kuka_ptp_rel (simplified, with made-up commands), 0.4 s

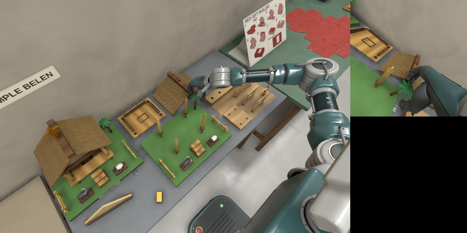R joints 78 62 -91 104 52 -56 54, 580 -251 138, -2 -2 -100, 100 0 -2, 54, tips 15 12 125, 24 81 125, 6 81 126, -9 41 58, -20 39 54. Torso joints 739. Base. Camera 213 198 897, 39 -33 -86, -67 -74 -2

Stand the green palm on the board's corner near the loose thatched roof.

PTP_REL {A1 -0.09, A2 -0.33, A3 -1.33, A4 -0.42, A5 -0.91, A6 1.12, A7 0.95}
GRIP(38.6)
SET_torso({t1 2.1})
